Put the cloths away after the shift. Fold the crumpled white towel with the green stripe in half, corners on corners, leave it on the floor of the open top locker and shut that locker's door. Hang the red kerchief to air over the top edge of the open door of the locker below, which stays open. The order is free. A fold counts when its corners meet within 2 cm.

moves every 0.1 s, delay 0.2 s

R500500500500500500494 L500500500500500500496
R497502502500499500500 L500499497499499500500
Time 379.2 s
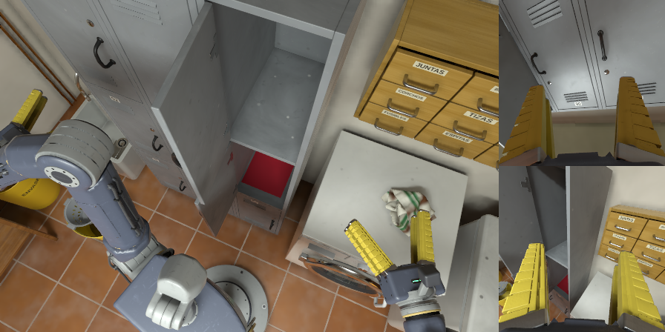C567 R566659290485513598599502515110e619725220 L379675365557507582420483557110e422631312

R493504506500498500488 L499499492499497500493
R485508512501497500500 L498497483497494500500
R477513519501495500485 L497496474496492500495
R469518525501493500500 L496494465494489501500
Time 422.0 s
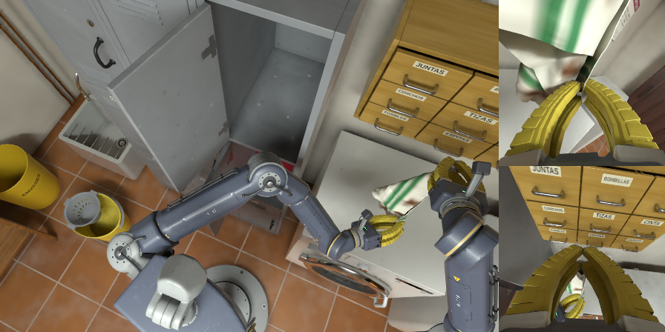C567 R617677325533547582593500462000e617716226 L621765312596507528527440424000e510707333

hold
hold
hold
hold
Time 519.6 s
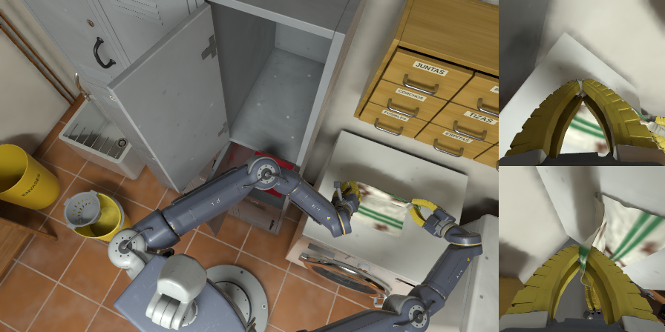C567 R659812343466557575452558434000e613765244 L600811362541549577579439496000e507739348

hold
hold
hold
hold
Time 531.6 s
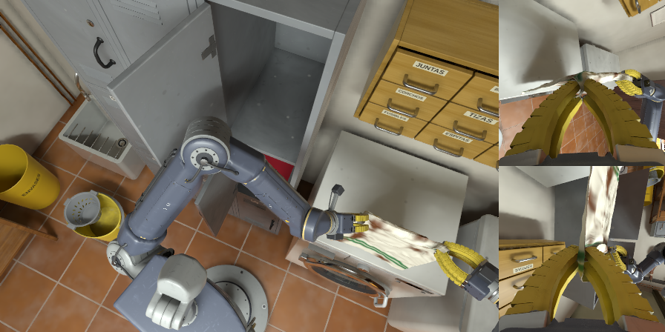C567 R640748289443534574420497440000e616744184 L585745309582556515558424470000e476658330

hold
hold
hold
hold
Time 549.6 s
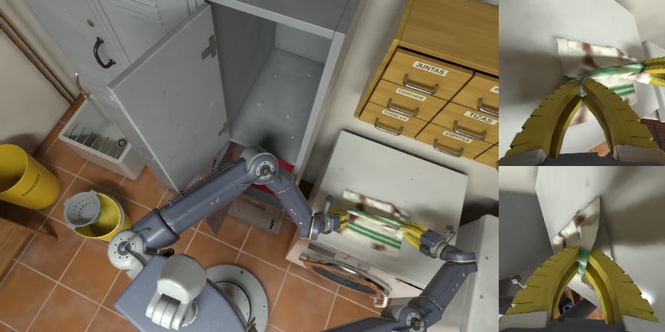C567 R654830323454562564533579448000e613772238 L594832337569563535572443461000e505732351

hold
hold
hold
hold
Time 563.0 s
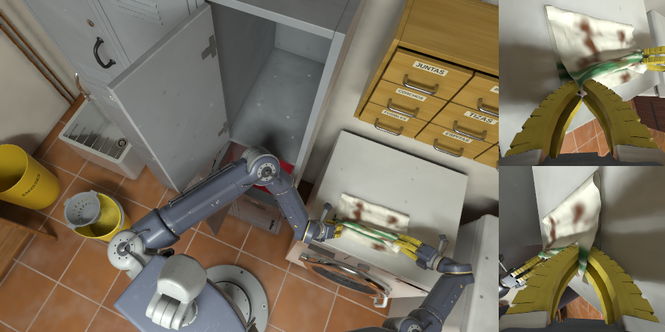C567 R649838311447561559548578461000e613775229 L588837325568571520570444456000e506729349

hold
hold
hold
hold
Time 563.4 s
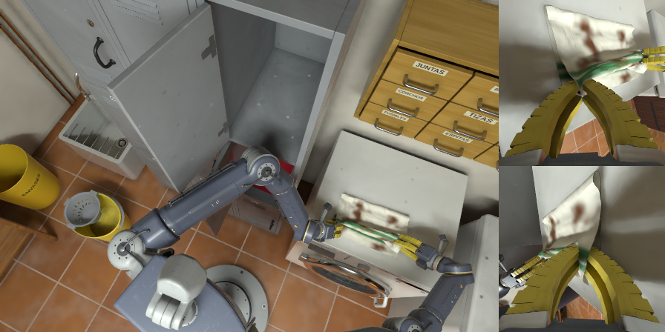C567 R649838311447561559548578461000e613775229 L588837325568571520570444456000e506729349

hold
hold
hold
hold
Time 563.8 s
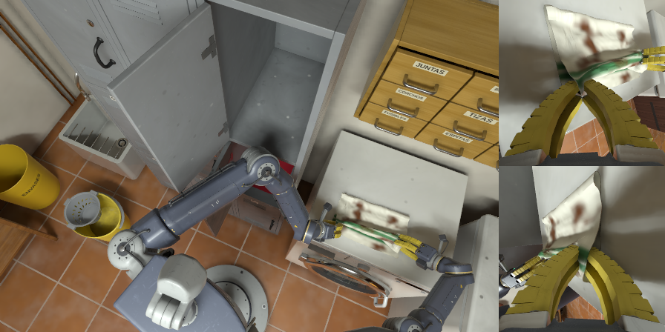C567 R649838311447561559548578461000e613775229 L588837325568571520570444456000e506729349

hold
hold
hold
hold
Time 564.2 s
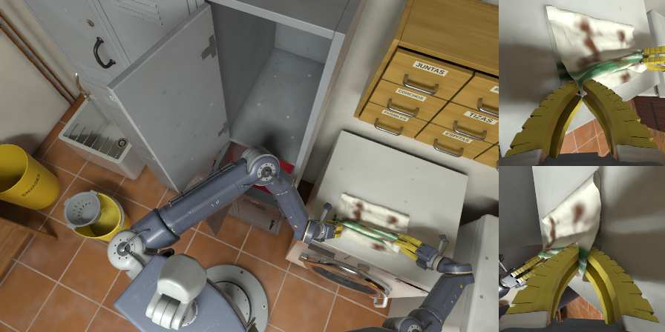C567 R649838311447561559548578461000e613775229 L588837325568571520570444456000e506729349

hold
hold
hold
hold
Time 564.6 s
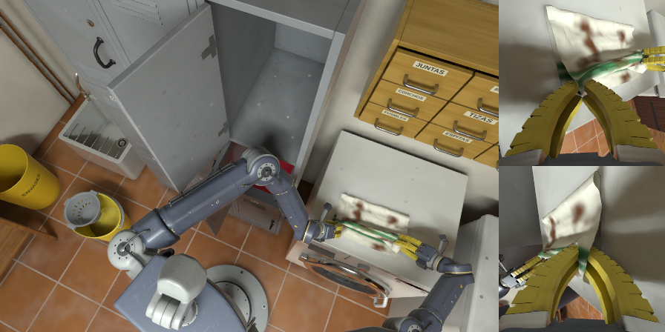C567 R649838311447561559548578461000e613775229 L588837325568571520570444456000e506729349

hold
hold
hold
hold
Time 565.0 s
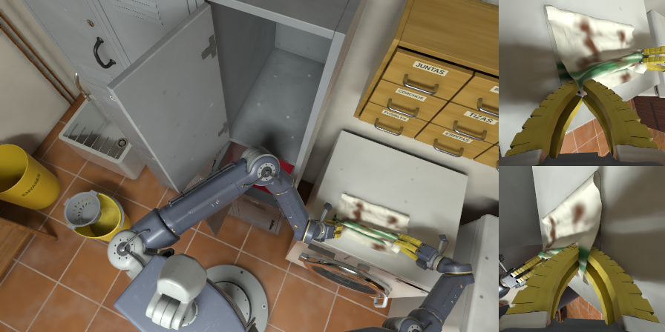C567 R649838311447561559549578461000e613775229 L588837325568571520570444456000e506729349

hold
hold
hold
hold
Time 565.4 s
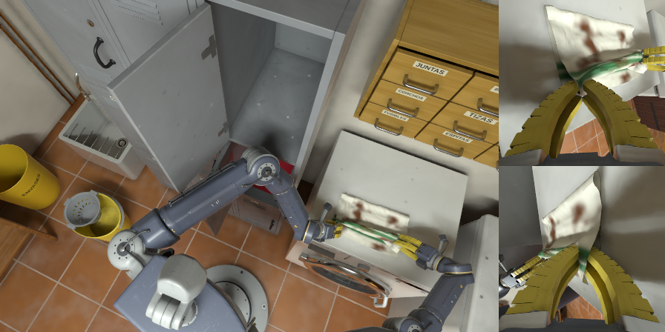C567 R649838311447561559549578461000e613775229 L588837325568571520570444456000e506729349

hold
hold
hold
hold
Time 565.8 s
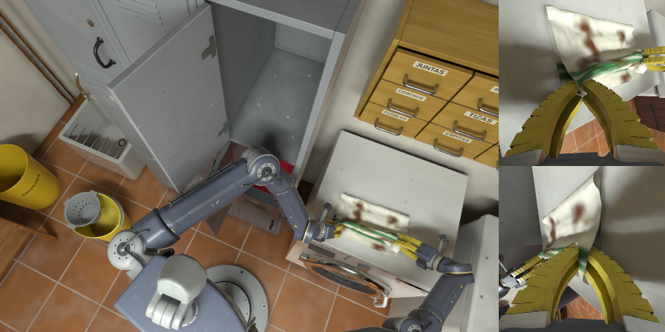C567 R649838311447561559549578461000e613775229 L588837325568571520570444456000e506729349

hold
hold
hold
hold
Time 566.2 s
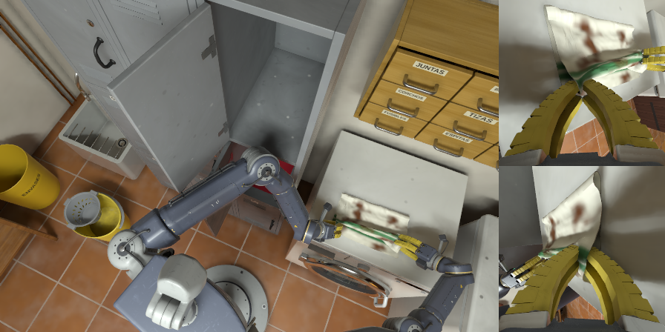C567 R649838311447561559548578461000e613775229 L588837325568571520570444456000e506729349

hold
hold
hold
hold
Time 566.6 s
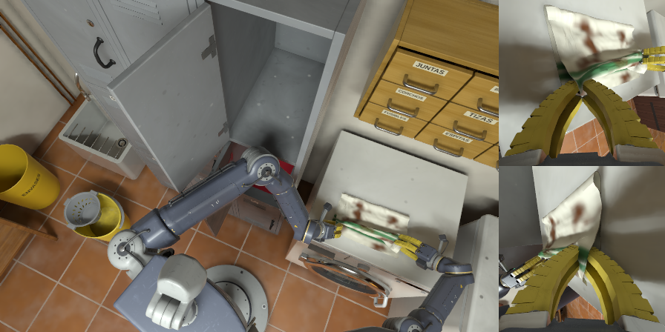C567 R649838311447561559548578461000e613775229 L588837325568571520570444456000e506729349

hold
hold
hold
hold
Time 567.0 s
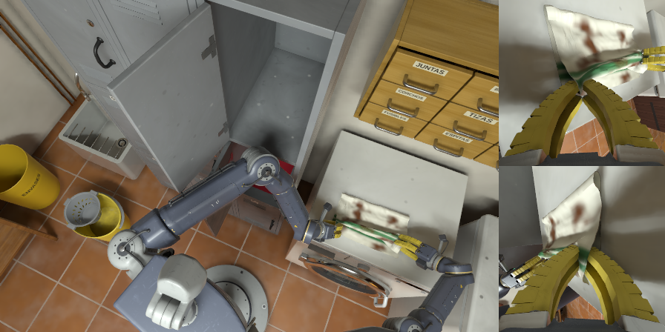C567 R649838311447561559548578461000e613775229 L588837325568571520570444456000e506729349

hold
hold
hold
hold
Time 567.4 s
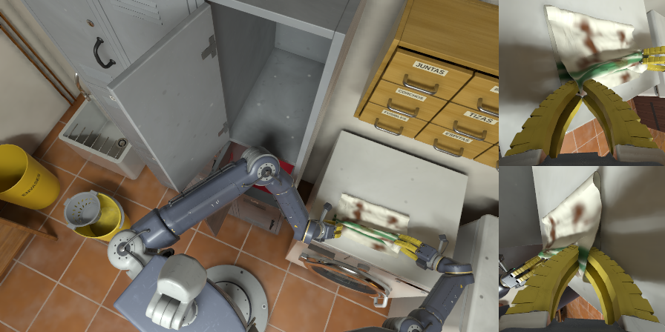C567 R649838311447561559548578461000e613775229 L588837325568571520570444456000e506729349

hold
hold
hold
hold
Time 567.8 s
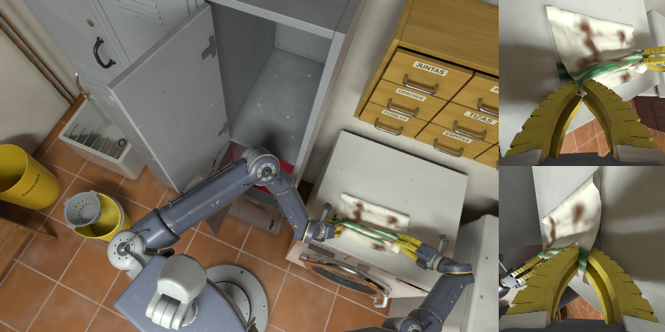C567 R649838311447561559548578461000e613775229 L588837325568571520570444456000e506729349

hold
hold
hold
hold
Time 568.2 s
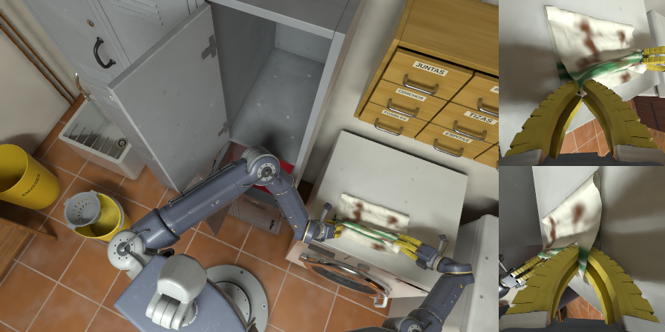C567 R649838311447561559548578461000e613775229 L588837325568571520570444456000e506729349

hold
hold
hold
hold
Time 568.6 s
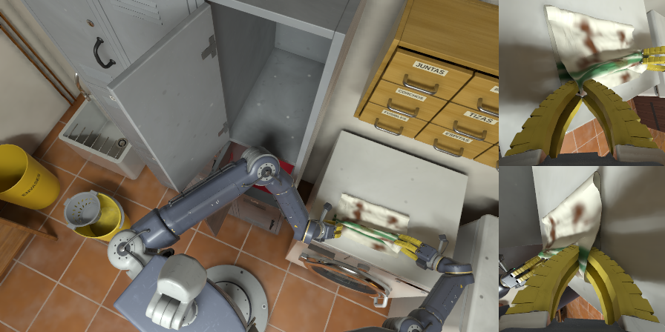C567 R649838311447561559548578461000e613775229 L588837325568571520570444456000e506729349

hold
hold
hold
L501500503
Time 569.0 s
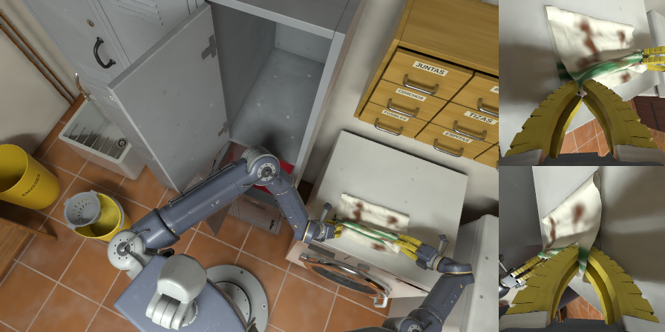C567 R649838311447561559548578461000e613775229 L588837325568571520570444456000e506729349

L502501505499499499500
R501501501 L503501508
L504501510499499498500
R500501501 L505500511499498498500
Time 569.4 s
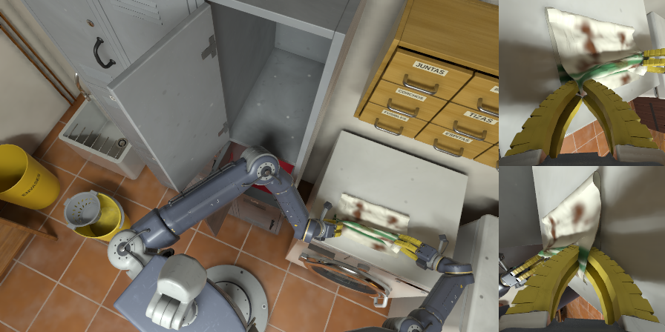C567 R650838311447561559549578461000e613775230 L589837326568570519570443457000e505730350

R500501500 L505501511498498498500
L504501508499499498500
R501501500 L503501506
L501500502500499499500
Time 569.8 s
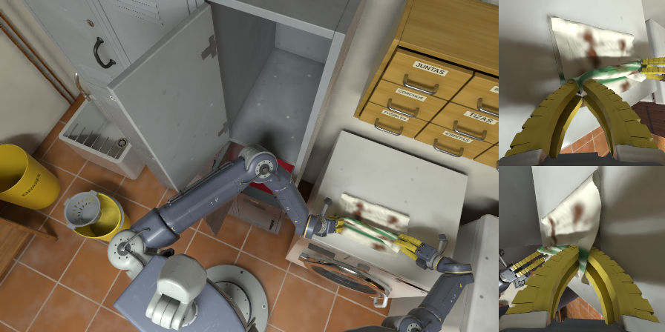C567 R650838311447561559548578461000e613775230 L591837331570569520570441459000e504732352

L501500501
hold
hold
hold
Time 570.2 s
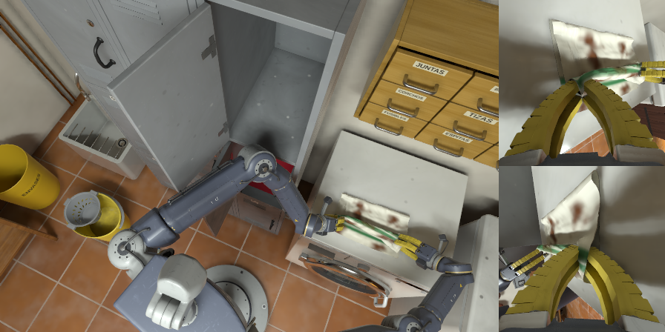C567 R650838312447561559549578461000e613775231 L592837331570568520569440460000e504733353

hold
hold
hold
hold
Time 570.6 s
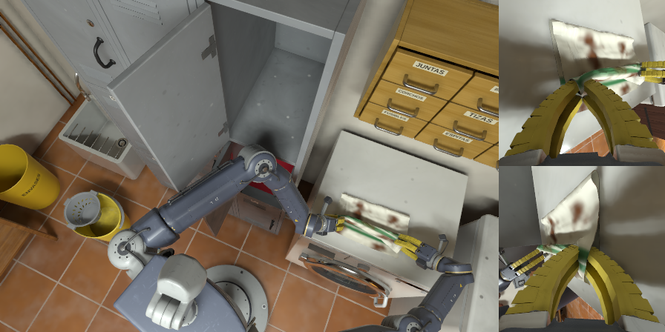C567 R650838312447561559548578461000e613775231 L592837331570568520569440460000e504733352

hold
hold
hold
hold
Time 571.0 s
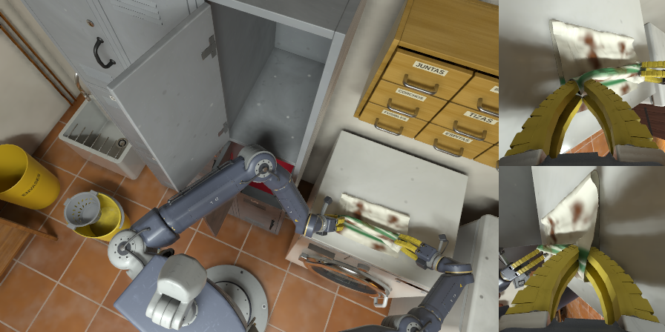C567 R650838312447561559548578461000e613775231 L592837331570568520569440460000e504733352

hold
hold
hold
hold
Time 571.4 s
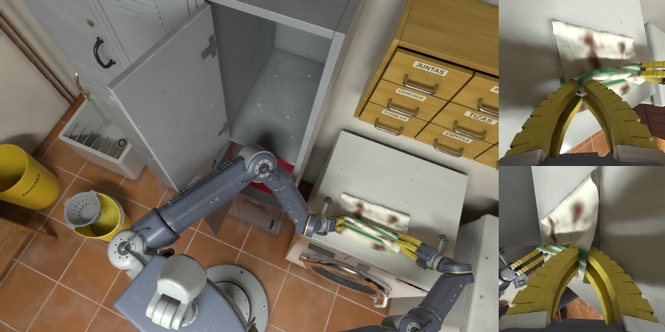C567 R650838312447561559548578461000e613775231 L592837331570568520569440460000e504733352

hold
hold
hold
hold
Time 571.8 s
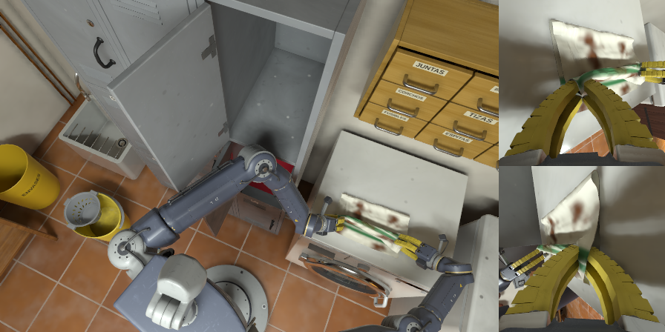C567 R650838312447561559548578461000e613775231 L592837331570568520569440460000e504733352

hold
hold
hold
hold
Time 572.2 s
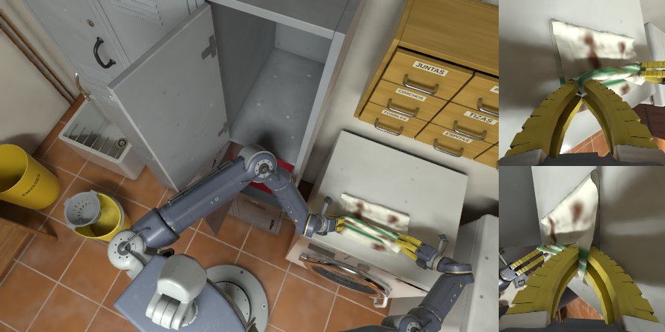C567 R650838312447561559548578461000e613775231 L592837331570568520569440460000e504733352

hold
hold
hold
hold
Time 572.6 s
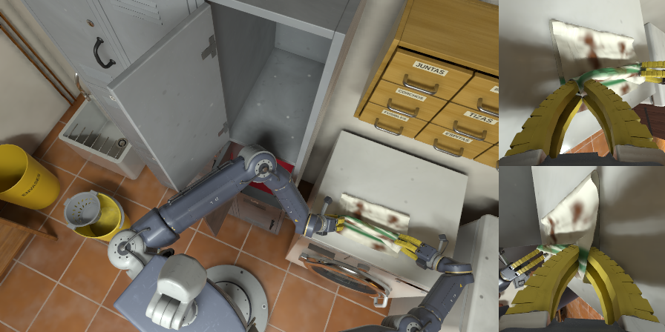C567 R650838312447561559548578461000e613775231 L592837331570568520569440460000e504733352

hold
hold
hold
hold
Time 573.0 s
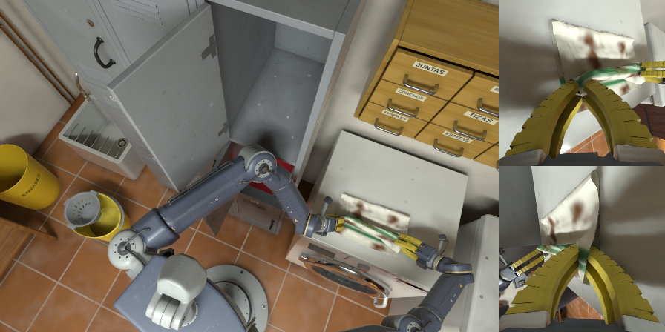C567 R650838312447561559548578461000e613775231 L592837331570568520569440460000e504733352

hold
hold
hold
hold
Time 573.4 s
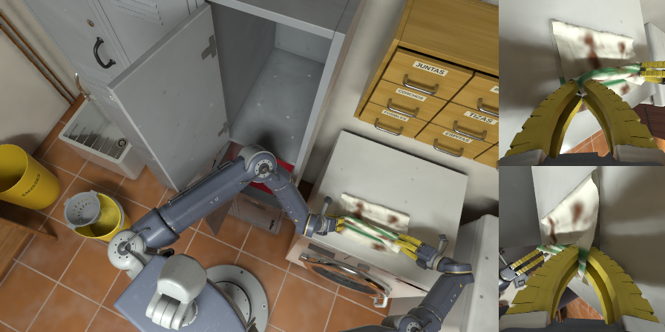C567 R650838312447561559549578461000e613775231 L592837331570568520569440460000e504733352

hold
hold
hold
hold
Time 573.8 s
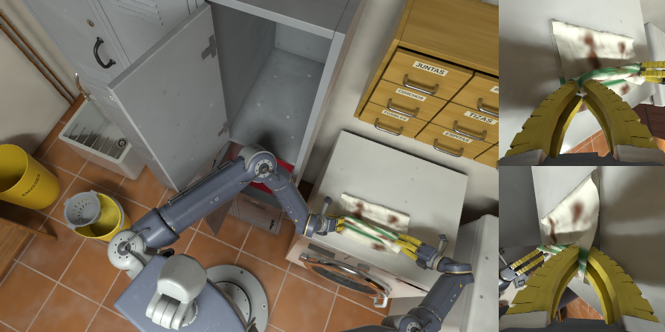C567 R650838312447561559548578461000e613775231 L592837331570568520569440460000e504733352

R501494504499503502500 L501494504501500500500
R503486508497506504500 L503488508502499500500
R505478513495510506500 L504481513503499500500
R506473516494513508500 L506476515504498501500
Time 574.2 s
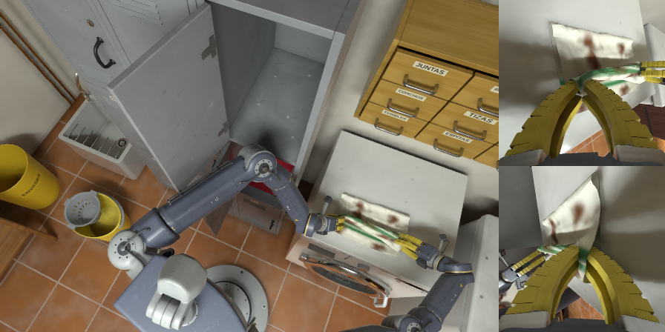C567 R650836313448561560545579458000e614774230 L592835333570568522570441460000e504730352

R507470517494515510500 L507473518505498501500e505469487
R507469517494515510500 L507473517505498500500e505470485
R507471519494515510500 L507474519505496499500e504474486
R507472520494514509500 L507475520505493499500e504479486
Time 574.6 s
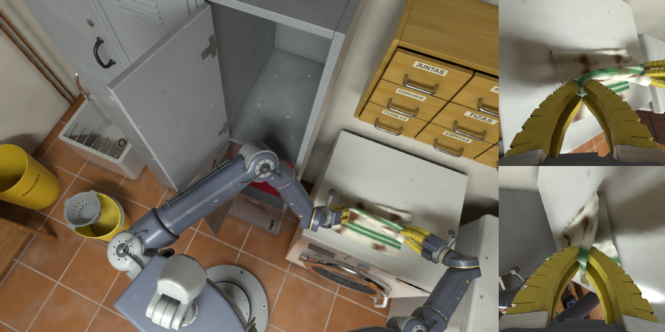C567 R653825319452560564527579445000e615770230 L595826339570567527571443458000e504722349

R507477521495514509500 L508477522505489498500e504487489
R508480522497514509500 L509479524504486496500e502498497
R508482524497514509500 L509481524504484495500e501506502
R509482523497513509500 L509482525504483495500e501511503
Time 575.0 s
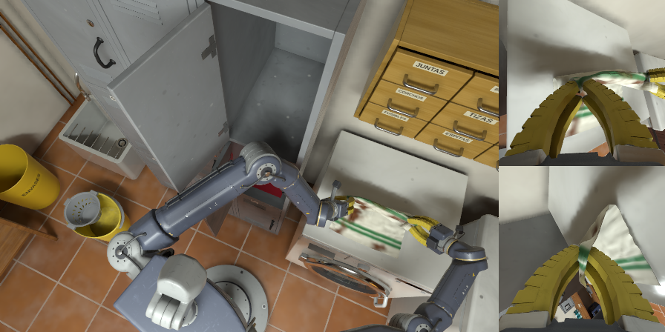C567 R656813329458559569501577436000e616765233 L599815349567562541574444464000e506713344

R508482523497513508500 L509482525503482495500e501513503
R508484523497513508500 L509482525503482495500e502516503
R508486522498513508500 L508484523504483495500e502518502
R507491518498513508500 L506490520503485495500e503522502
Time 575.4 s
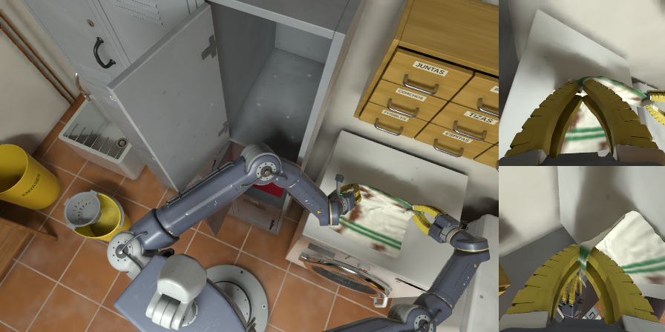C567 R659806339464557574479572434000e615762240 L603807359558555560577440481000e506718345

R505504509498510506500 L504504512502490496500e502527504
R502516500 L500517502501495498500e500532507
R499525491500499498500 L496525492501500499500e496535512
R497526485501494495500 L494526486501505500500e494529512
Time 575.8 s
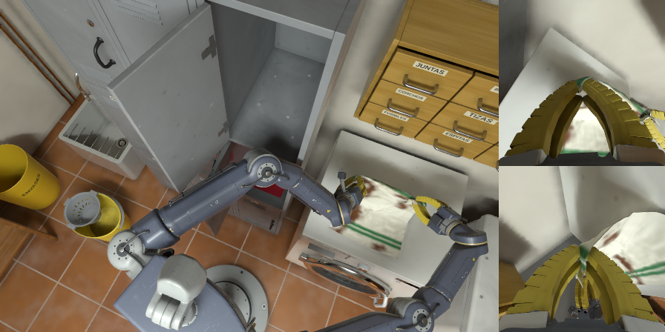C567 R661807344469556577464568436000e614763242 L605808364550551569577437491000e507729347

R495525481502491492500 L493525482501508500500
R495524480503490491500 L493524481500509501500
R495520479503489491500 L492522479500510502500
R495518480503488491500 L492518480499512502500
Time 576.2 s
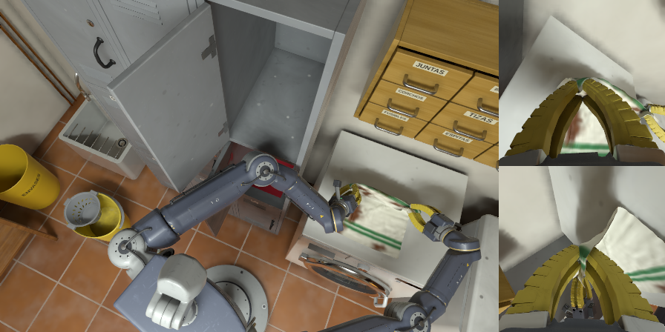C567 R659817337466557575477573435000e614768238 L602818358556551565576438484000e505738350

R494515481503487491500 L493515481499513503500e496496505
R494514480503487491500 L493513481499514503500e499490501
R494513480503487492500 L494513480499514503500e500488499
R494513481503487492500 L493513481498513503500e500489499
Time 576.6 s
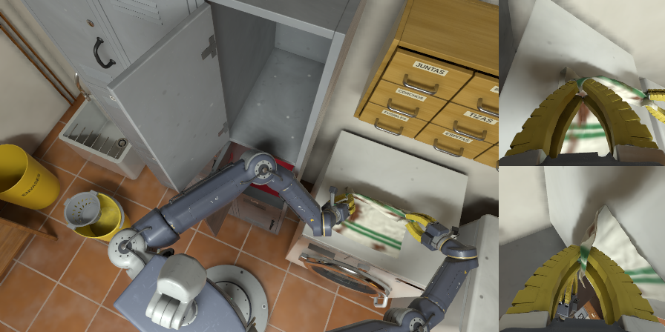C567 R656823330461558571498577436000e614770234 L599824350565554554575440470000e504737352

R493513482502487492500 L493514481499513504500e501490498
R494513481502487492500 L493513481499513504500e501491498
R494513483503488493500 L493512482497511504500e501492498
R494513485503489494500 L493511485495507504500e501491497
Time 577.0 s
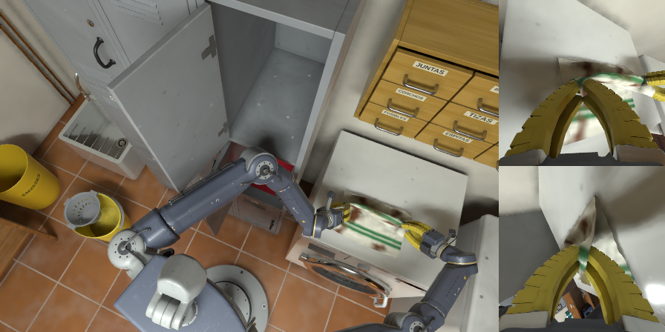C567 R654829322455561566519578440000e614772232 L596830342571558540571444457000e505733351

R493512486503490495500 L494510487493505504500e502491496
R494511487504491495500 L494510487493503505500e503491495
R494511488504491495500 L495509488492502505500e503492494
R494511489504491496500 L495509487492502505500e503492494
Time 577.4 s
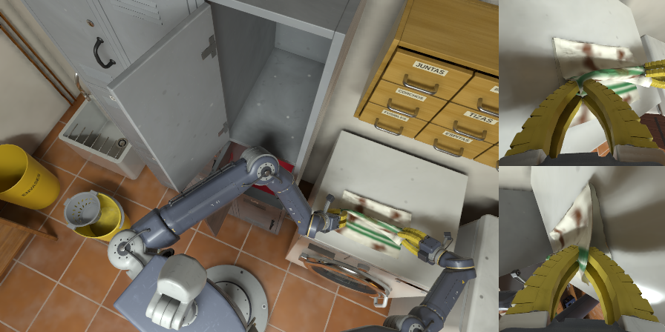C567 R651834316451561562533579448000e614774230 L593834336570565529570444456000e506730349

R495509491503492497500 L496507491494502504500e503494495
R496507494502495497500 L497505493496502503500e502496496
R498504496501497498500 L498503496e501498498
L499501499499500501500
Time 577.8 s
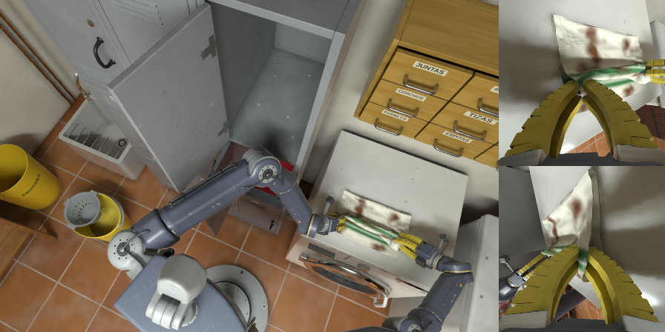C567 R649838312448561559543579456000e613775229 L592838332567571521572445459000e507728347

hold
hold
hold
hold
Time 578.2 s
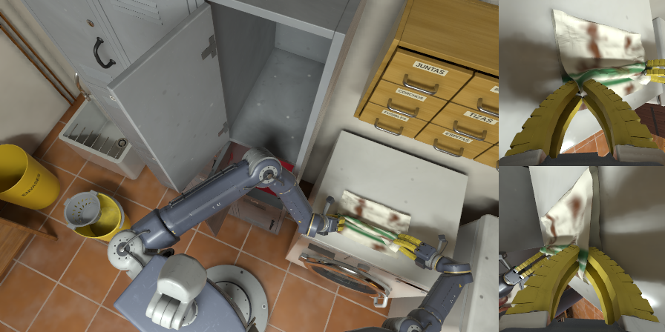C567 R649838312447561559544579457000e613775229 L592838331566572521573445460000e507727347

hold
hold
hold
hold
